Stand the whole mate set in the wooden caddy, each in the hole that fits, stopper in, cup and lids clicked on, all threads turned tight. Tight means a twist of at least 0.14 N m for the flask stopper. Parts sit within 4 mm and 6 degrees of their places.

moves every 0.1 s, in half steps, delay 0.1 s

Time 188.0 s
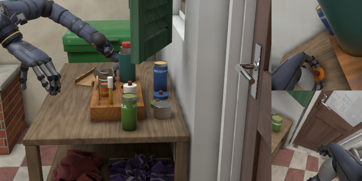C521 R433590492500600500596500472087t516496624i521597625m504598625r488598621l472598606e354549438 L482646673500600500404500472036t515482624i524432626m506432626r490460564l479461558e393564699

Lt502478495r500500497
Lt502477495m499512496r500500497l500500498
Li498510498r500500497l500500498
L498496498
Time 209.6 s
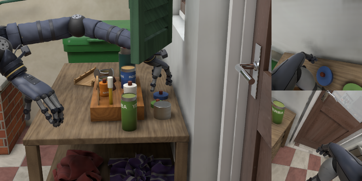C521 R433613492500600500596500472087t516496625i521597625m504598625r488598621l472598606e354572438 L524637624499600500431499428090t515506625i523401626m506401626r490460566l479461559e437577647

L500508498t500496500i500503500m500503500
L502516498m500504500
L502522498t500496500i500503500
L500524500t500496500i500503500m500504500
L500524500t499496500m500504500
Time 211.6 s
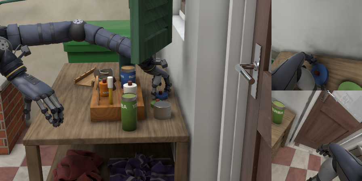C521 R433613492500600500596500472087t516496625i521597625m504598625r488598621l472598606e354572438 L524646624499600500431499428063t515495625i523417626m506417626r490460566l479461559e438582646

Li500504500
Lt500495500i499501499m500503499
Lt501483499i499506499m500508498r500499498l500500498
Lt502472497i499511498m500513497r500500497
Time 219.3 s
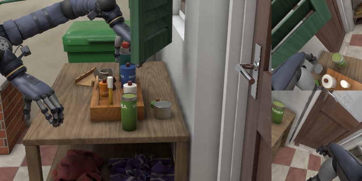C521 R433613492500600500596500472087t516496625i521597625m504598625r488598621l472598606e354572438 L492596571500600500416499555081t515501625i523406626m506406625r490460566l478461560e430560656

L501556407500490500500e524504424
L500562427500492498500e520514439
L499556452e513518462
L500544474498498498500e509516479
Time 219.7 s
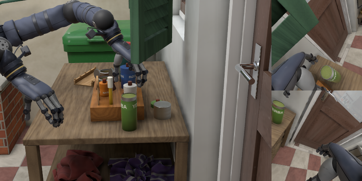C521 R433613492500600500596500472087t516496625i521597625m504598625r488598621l472598606e354572438 L492608552499600500413499549081t515501625i523406626m506406625r490460566l478461560e436561639

L501524490
L500508498500500500500
hold
hold
L498508500t500496500i500504500m500505500
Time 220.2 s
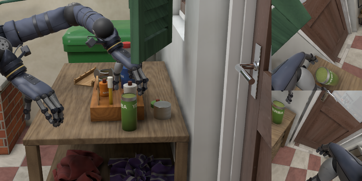C521 R433613492500600500596500472087t516496624i521597625m504598625r488598621l472598606e354572438 L492613550500600500412500548081t515501625i523406626m506406625r490460566l478461560e437563636

L498518500
L500526500t500496500i500504500m500505500
L500528500t500496500i500504500m500505500
L500526500t500496500i500504500m500505500
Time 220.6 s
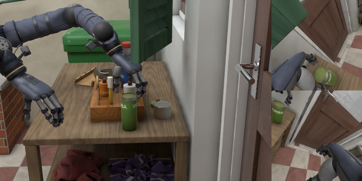C521 R433613492500600500596500472087t516496625i521597625m504598625r488598621l472598606e354572438 L492616550500600500412500548072t515497625i523409626m506410625r490460566l478461560e438564636

L500522502t500496500i500504500m500505500
L500512502t500496500i500504500m500505500
Lt500496500i500504500m500505500
Lt500496500i500504500m500505500
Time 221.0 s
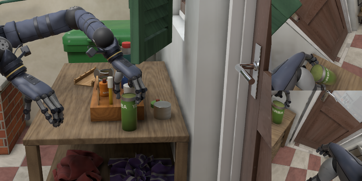C521 R433613492500600500596500472087t516496625i521597625m504598625r488598621l472598606e354572438 L492621550500600500412500548062t515493625i523414626m506416625r490460566l478461560e438567636

Lt500496500i500504500m500505500
Lt500496500i500504500m500505500
Lt500496500i500505500m500499500
Lt500501500i500505500m500499500
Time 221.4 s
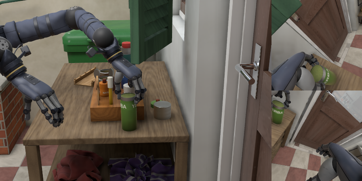C521 R433613492500600500596500472087t516496624i521597625m504598625r488598621l472598606e354572438 L492621550500600500412500548053t515488625i523419626m506422625r490460566l478461560e438567636

Li500505500
Lt501493499i500503499m500505499l501500499
Lt501482498i500505499m500509498r500500497l501500497
Lt502475496i499509498m500511497
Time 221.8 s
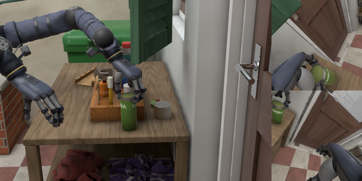C521 R433613492500600500596500472087t516496625i521597625m504598625r488598621l472598606e354572438 L492621550500600500412500548051t515488624i524423625m506422625r490460566l479461559e438567636

Lt501478497r500500497l501500497
L500494500t501478496i499512498m500512497r500500497l501499497
L500474502
L499446506r500500497l500500498
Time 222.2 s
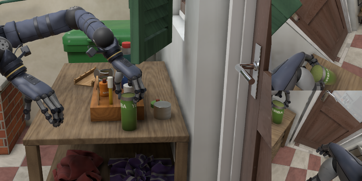C521 R433613492500600500596500472087t516496624i521597625m504598625r488598621l472598606e354572438 L492620550499600500412499548049t515486624i524423625m506422625r490460561l479461555e438567636

L500424514r500500497l500500498e489466510
L499412522e486458512
L500406530e484460516
L499406536r500499498l500499499e483466523
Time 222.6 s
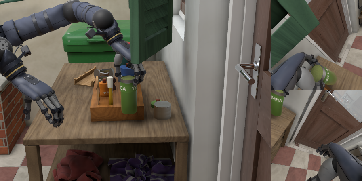C521 R433613492500600500596500472087t516496625i521597625m504598625r488598621l472598606e354572438 L492604554500600500412500548048t515486624i524423625m507422625r490460558l479460553e436560638

L500410546e482470527
L500418557e480474533
L498436571t502478496r499499499l500499499e480484545
L499454583e478494558
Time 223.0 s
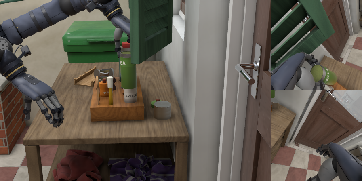C521 R433613492500600500596500472087t516496625i521597625m504598625r488598621l472598606e354572438 L492585565500600500412500548048t515486624i524423625m507422625r491459557l479459552e432553644

L501474591e477504564
L499492595r500498499e475512568
L498514589
L499534579
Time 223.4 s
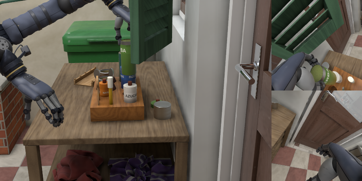C521 R433613492500600500596500472087t516496624i521597625m504598625r488598621l472598606e354572438 L492581585500600500412500548048t515486624i524423625m507422625r490458556l478459551e427554658

L500556561
L502572542
L500574526
L498568514e491520521
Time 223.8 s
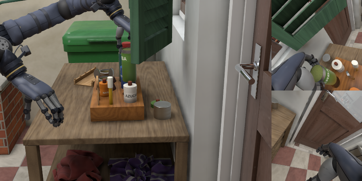C521 R433613492500600500596500472087t516496624i521597625m504598625r488598621l472598606e354572438 L492594597500600500412500548048t515486624i524423625m507422625r490457556l478459551e423562670

L499554506e496516513
L498536502e499512506
L500520500
hold
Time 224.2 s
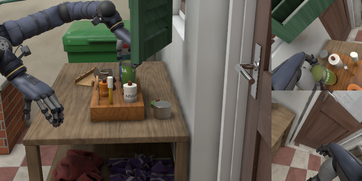C521 R433613492500600500596500472087t516496625i521597625m504598625r488598621l472598606e354572438 L492605598499600500412500548048t515486624i524423625m507422625r490457556l478459551e421566674

hold
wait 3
L498500500
L498500502
L500504502
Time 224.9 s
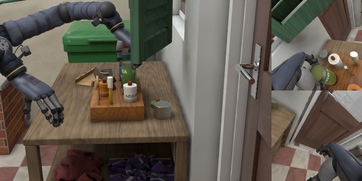C521 R433613492500600500596500472087t516496625i521597625m504598625r488598621l472598606e354572438 L492605598500600500412500548048t515486624i524423625m507422625r490457556l478459551e421567674

L500508500
L500510500
L500510500
L500510500
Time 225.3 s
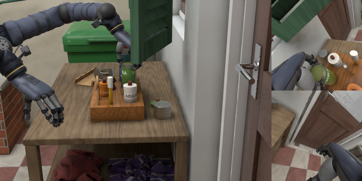C521 R433613492500600500596500472087t516496625i521597625m504598625r488598621l472598606e354572438 L492607599500600500412500548048t515486624i524423625m507422625r490457556l478459551e421567674

L500510500
L500510500
L500510498502498502500
L500510498
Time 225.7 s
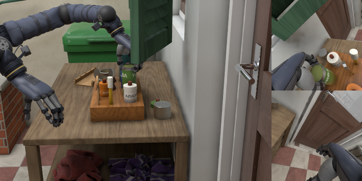C521 R433613492500600500596500472087t516496625i521597625m504598625r488598621l472598606e354572438 L492610598499600500412500548048t515486624i524423625m507422625r490457556l478459551e422568674

L500510498
L500510500
L500510500
L500510500
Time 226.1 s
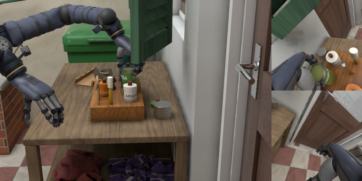C521 R433613492500600500596500472087t516496625i521597625m504598625r488598621l472598606e354572438 L492612598499600501412498548048t515486624i524423625m507422625r490457556l478459551e422569673

L500508500t503477496
L500508500
L500510500
L500510500
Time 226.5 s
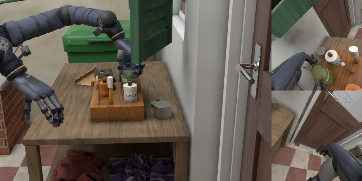C521 R433613492500600500596500472087t516496625i521597625m504598625r488598621l472598606e354572438 L492614598499600501412498548048t516486624i524423625m507423625r490457556l478459551e422570674

L498510500
L498510500
L500510500
hold
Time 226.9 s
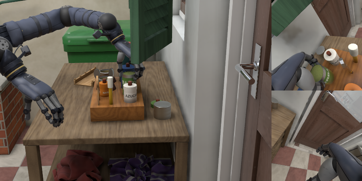C521 R433613492500600500596500472087t516496625i521597625m504598625r488598621l472598606e354572438 L492617598499600501412498548048t516486624i524423625m507423625r490457556l478459551e422571674

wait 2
Lt500488499i499506500m500506499
Lt500499500i500501500m500501500
L498496500t500501500i500499500m500499500
Lt500502500i500497500m500497500
